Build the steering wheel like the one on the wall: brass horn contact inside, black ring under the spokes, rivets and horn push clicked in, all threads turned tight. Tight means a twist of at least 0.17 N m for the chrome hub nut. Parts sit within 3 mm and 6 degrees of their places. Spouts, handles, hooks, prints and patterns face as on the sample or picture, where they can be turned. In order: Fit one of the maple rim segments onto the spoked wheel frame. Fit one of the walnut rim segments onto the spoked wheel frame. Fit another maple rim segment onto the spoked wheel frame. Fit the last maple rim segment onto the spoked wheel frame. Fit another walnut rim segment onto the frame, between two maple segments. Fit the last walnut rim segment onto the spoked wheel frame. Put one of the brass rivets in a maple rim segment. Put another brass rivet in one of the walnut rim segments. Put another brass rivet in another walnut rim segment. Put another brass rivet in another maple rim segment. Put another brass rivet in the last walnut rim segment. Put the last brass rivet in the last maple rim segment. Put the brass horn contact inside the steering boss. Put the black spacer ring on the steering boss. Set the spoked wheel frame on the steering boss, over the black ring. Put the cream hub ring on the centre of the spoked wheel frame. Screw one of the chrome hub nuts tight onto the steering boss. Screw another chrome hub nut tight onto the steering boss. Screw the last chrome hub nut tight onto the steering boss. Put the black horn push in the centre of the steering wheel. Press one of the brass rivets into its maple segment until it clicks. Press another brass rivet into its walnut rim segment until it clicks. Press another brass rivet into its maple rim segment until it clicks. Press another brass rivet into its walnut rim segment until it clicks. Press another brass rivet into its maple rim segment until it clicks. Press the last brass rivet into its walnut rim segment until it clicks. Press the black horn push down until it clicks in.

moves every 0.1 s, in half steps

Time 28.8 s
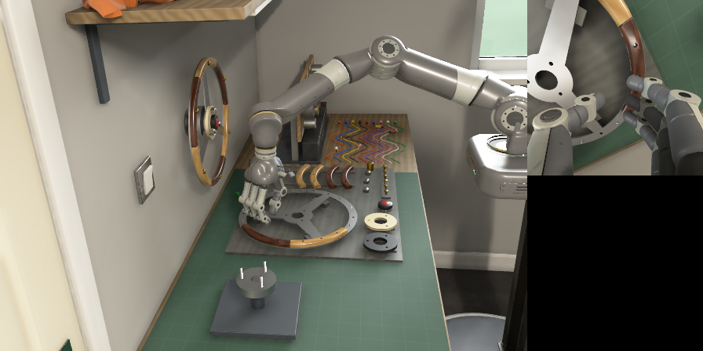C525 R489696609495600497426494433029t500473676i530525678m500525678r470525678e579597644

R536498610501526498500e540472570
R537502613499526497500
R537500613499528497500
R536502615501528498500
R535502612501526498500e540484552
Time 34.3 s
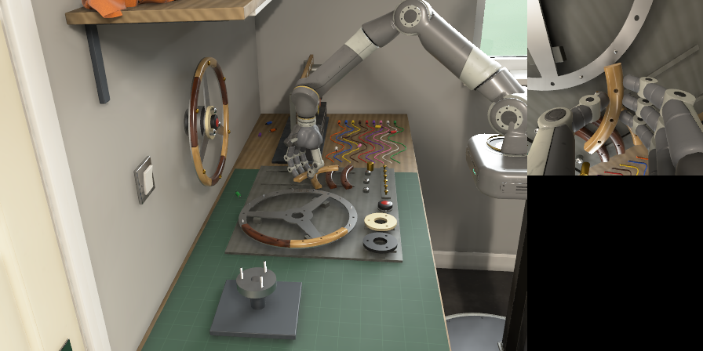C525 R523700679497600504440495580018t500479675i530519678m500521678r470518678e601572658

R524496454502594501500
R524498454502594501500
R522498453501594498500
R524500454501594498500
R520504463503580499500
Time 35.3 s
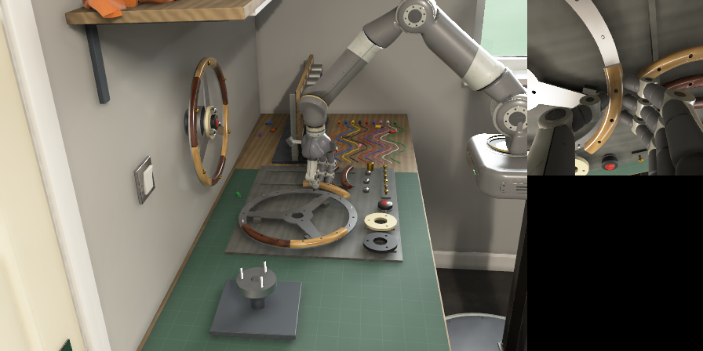C525 R531702664503600506544493589018t500479675i530519678m500521678r470518678e598565637

R498500499
Rm500491497r500493498
R500502500
R502508501
R502512501
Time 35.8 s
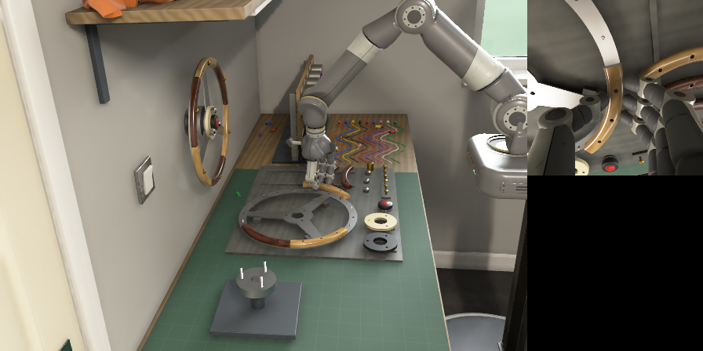C525 R531703664503600506544493589018t500479675i530519678m500521678r470518678e597566637

R500512500
R500512500
R500512500
R500512500
R500510500
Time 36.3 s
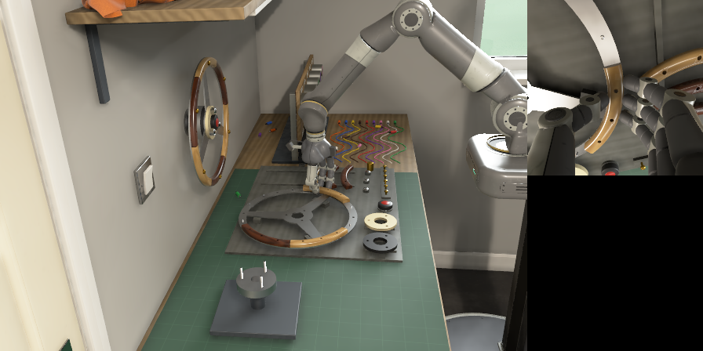C525 R531706664503600506544493589018t500479675i530519678m500521678r470518678e595568638

R500508500
hold
hold
R500498500t500510496i500494498m500493497r500494498
R500496500t500504499i500498499m500497499r500498499
Rt500499500i500501500m500501500r500501500
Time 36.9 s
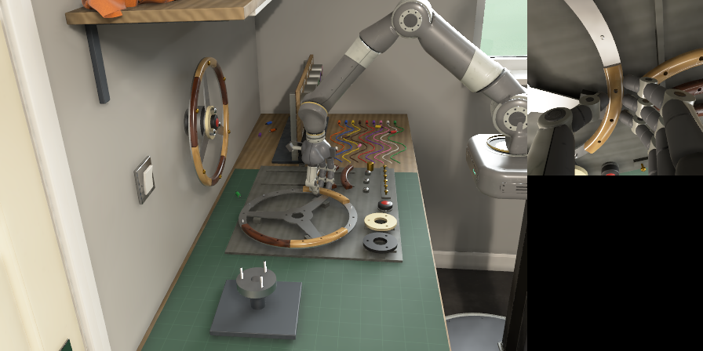C525 R531707664503600506544493589019t500478676i530519678m500521678r470518678e595568638

Rt500498500i500502500m500502500r500502500
Rt500497500i500503500m500503500r500503500
Rt500496500i500504500m500504500r500504500
Rt500495500i500505500m500505500r500507500
Ri500504500m500503500
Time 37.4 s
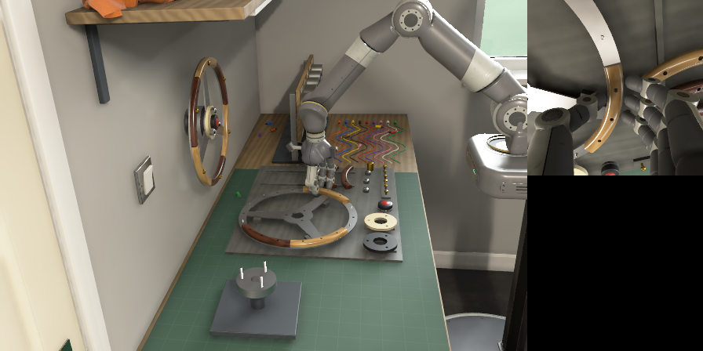C525 R531707664503600506544493589028t500474676i530524678m500525678r470523678e595568638

Rt500497500i500503500
R500498500t500501500i500499500m500498500r500499500
R500482500t500501500i500499500
R501462503500498500500
R501450525500474500500e529478518
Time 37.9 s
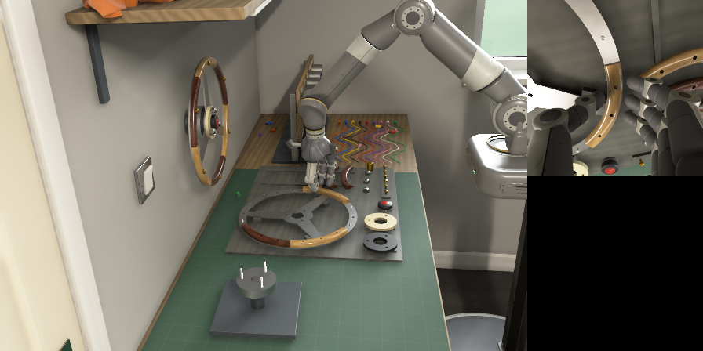C525 R531703664503600506544493590029t500473676i530525678m500525678r470525678e597566637

R502450552500444500500e535482543
R501468573498426499500
R503490579496418498500
R503502579496414500500
R503500579497414501500
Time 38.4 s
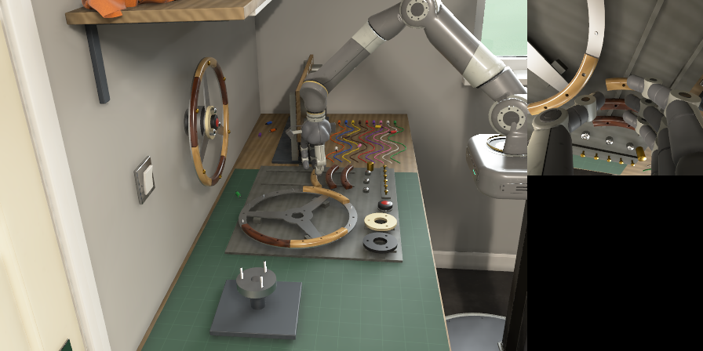C525 R532696683499600505477495597029t500473676i530525678m500525678r470525678e605565652

R503500579498416499500
R502504576498418499500
R499512577498418499500
R501516573498422499500e519542571
R501526554500442500500e515540558
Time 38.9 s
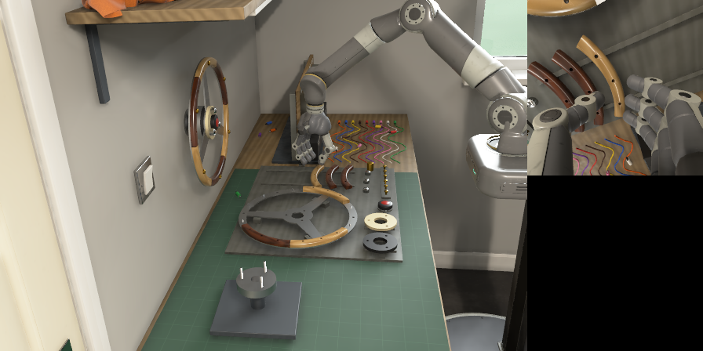C525 R532698704498600502415497552029t500473676i530525678m500525678r470525678e609574671

R502528532500466500500
R499518511500484500500
hold
hold
hold
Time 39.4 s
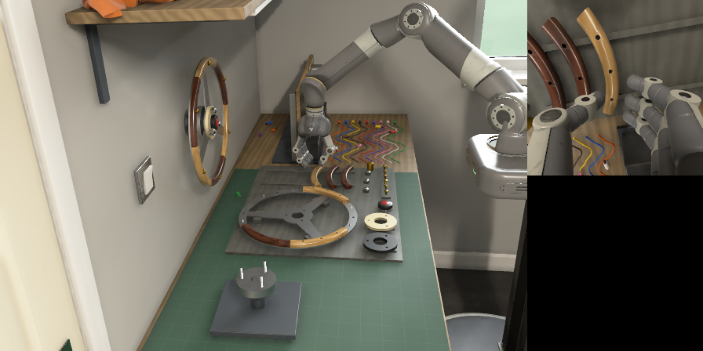C525 R532702708497600501407497538029t500473676i530525678m500525678r470525678e610578676

R502514501
R504528502500498500500
R502534501
R500532500
R500524500
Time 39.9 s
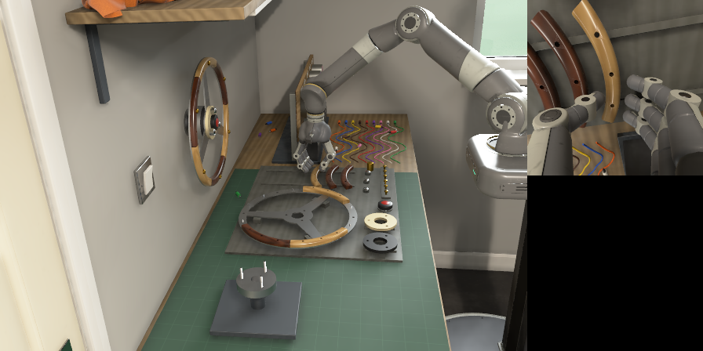C525 R532708709497600501407497537029t500473676i530525678m500525678r470525678e608582677

R501514498
R500506500
hold
R500500500
hold
Rt500504500i500496500m500496500r500496500
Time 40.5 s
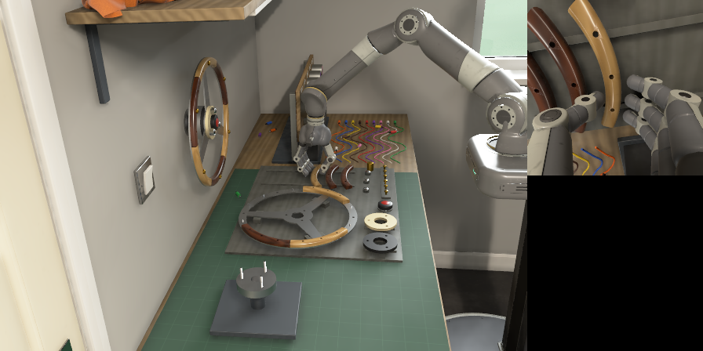C525 R533710709497600501407497537029t500473676i530525678m500525678r470524678e608583677

Rt500505500m500495500r500495500
Rt500505500i500495500m500495500r500495500
Rt500505500i500495500m500495500r500495500
Rt500500499i500495500m500500499r500495500
Ri500495500m500501500r500499500
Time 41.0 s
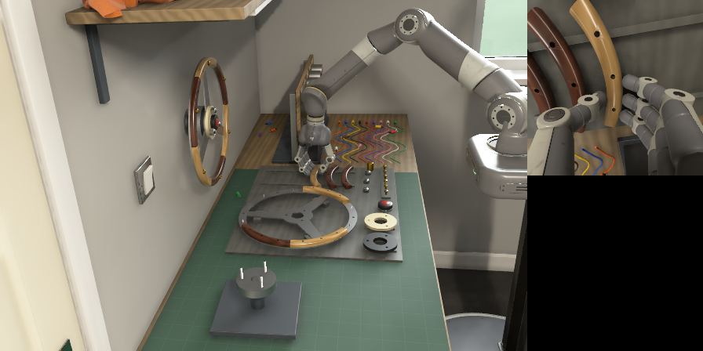C525 R533710709497600501407497537022t500476676i530518678m500521678r470518678e608583677

Ri500495500r500501500
Rt500505499i500500499m500498500r500498499
Rt500511497i500498498m500495498r500494498
Rt500516495i500496498m500492498r500491497
Ri500493498m500492498r500491497
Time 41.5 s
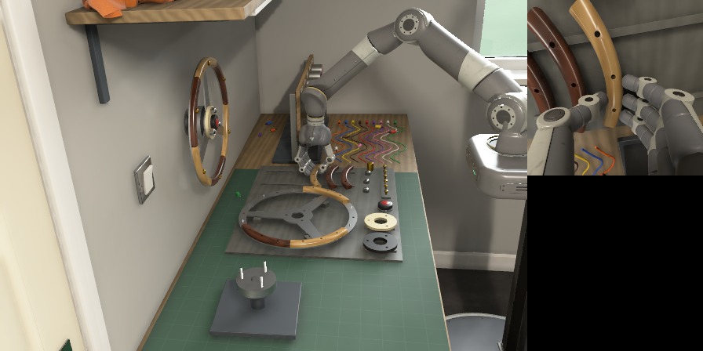C525 R533711709497600501407497537019t500478675i530518678m500520678r470518678e608583677

hold
hold
R500478500
R495456496m500492497
R482438478
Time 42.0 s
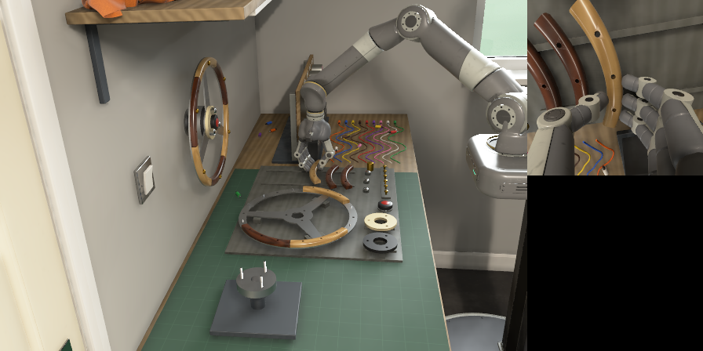C525 R532704708497600501407497537018t500478675i530517678m500520678r470518678e609580676

R462434458
R441458437502500501500
R425486420
R420502411500500500500
R418502410499502502500e452526466
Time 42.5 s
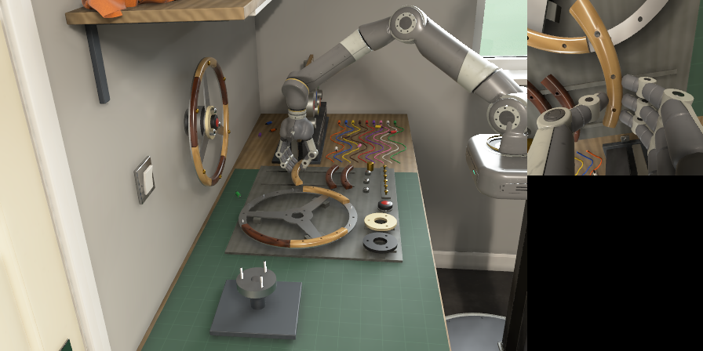C525 R513697688497600502407496537018t500478675i530517678m500520678r470518678e600579666

R419500413
R421502414
R419504413501500503500
R419504413
R419504413
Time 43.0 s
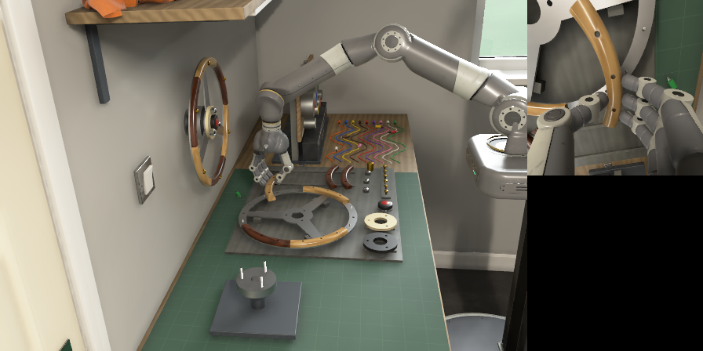C525 R491697663496600502408495538018t500478675i530517678m500520678r470518678e586589653

R421506414499502502500
R424510418
R431512425501500503500
R449516445501500503500
R467516467
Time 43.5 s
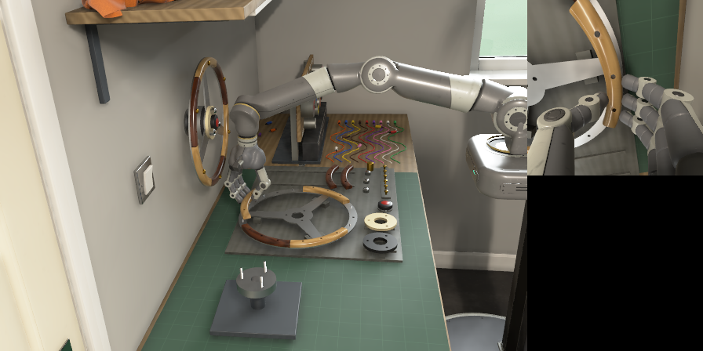C525 R473701644495600502408495539018t500478675i530517678m500520678r470518678e573607638

R484510486
hold
hold
R500498500499500502500
hold
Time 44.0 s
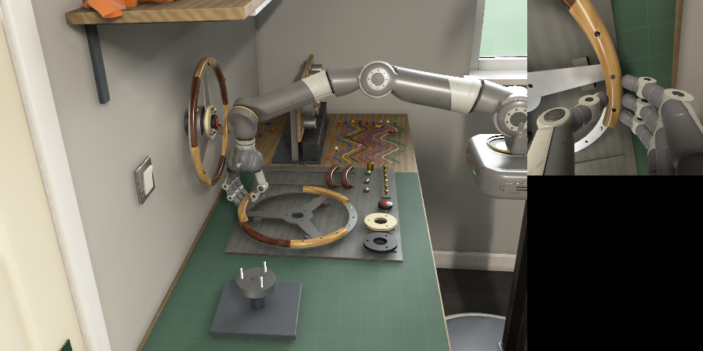C525 R472702643494600502408494539018t500478675i530517678m500520678r470518678e572610636

hold
R502504501
R504508502
R502510501
R500508500
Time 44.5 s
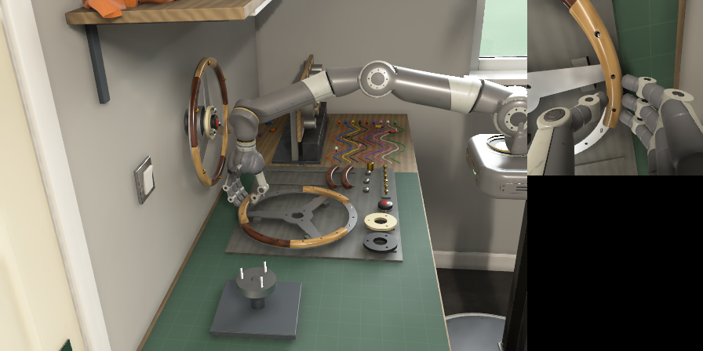C525 R472703643494600502408494539018t500478675i530517678m500520678r470518678e572610636

R500508500
R502510501
R502510501
R500510500
R500510500
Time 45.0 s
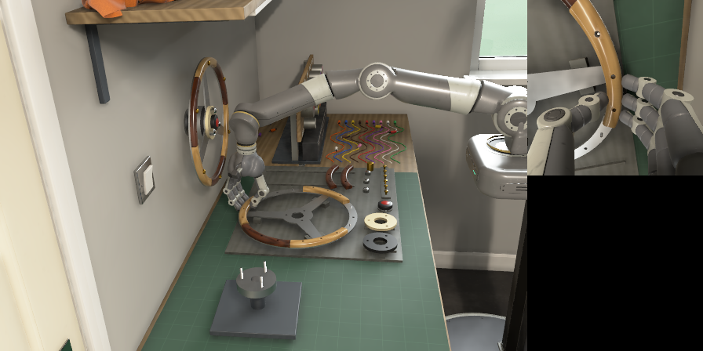C525 R472706643494600502408494539018t500478675i530517678m500520678r470518678e572612637

R500508500
hold
hold
R500498500t500509497i500494498m500494498r500494498
R500496500t500503499i500498499m500498499r500498499
Rt500499500i500501500m500501500r500501500
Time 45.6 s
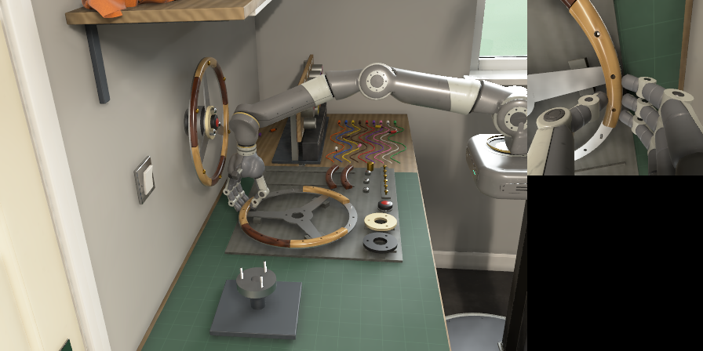C525 R472707643494600502408494539020t500477676i530518678m500520678r470518678e572612637

Rt500498500i500502500m500502500r500502500
Rt500497500i500503500m500503500r500503500
Rt500496500i500504500m500504500r500504500
Rt500494500i500507500m500505500r500507500
Rt500497500i500506500
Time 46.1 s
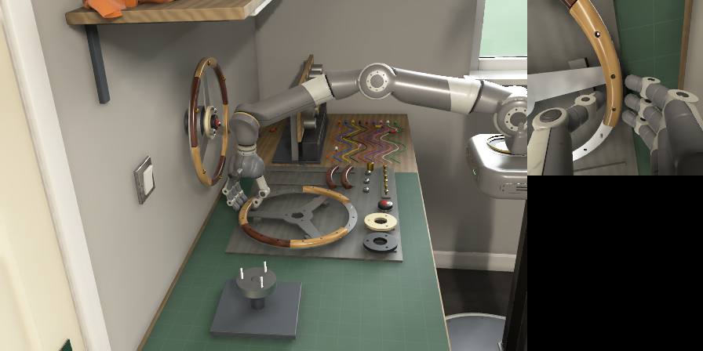C525 R472707643494600502408494539030t500472676i530524678m500526678r470524678e572612636

Rt500498500
R500498500i500501500m500499500r500499500
R501482503t500503499i500497499m500498499r500497499
R505464504t500502500i500499500m500498500r500499500
R531466523500498500500t500504499i500498500m500498500r500498500
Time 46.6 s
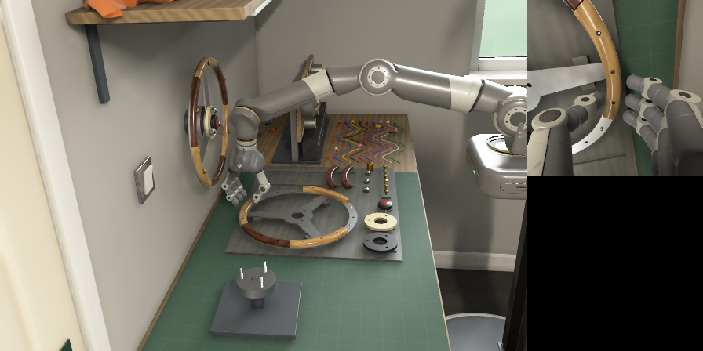C525 R473702644494600502408493538029t500473675i530525678m500525678r470525678e573609637

R560478546500496500500t500508498i500497499m500496499r500496499e538418551
R579484562498494499500t500499500i500501500m500501500r500501500e551414564
R588490566499492497500t500498501i500501500m500501500r500501500e558422561
R592494568499490497500i500502501
R591496570499492497500
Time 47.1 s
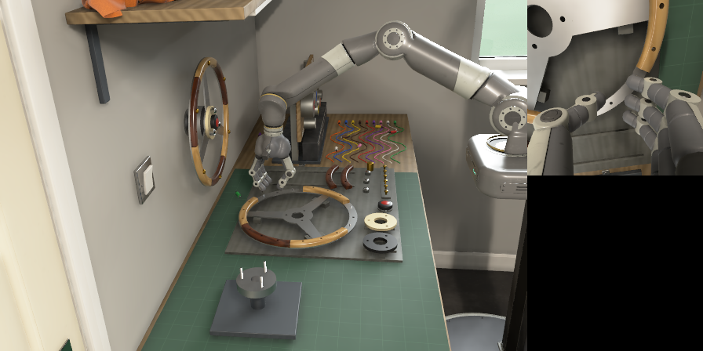C525 R496699661494600501405494532027t500474676i530525678m500524678r470524678e587587652

R592496572499492497500
R593498570499492497500
R592498568499492497500
R591498570500492496500
R590498571500492496500
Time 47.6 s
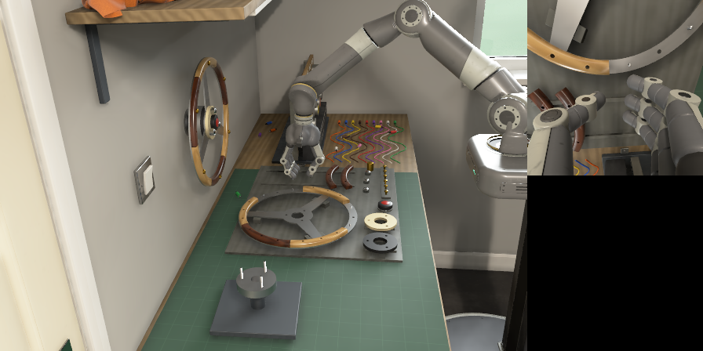C525 R522698681495600501403495524028t500473676i530525678m500524678r470524678e603574663

R591500570501492498500e560474537
R588502566501492498500
R581504563499492497500
R558512545499494497500
R534522527
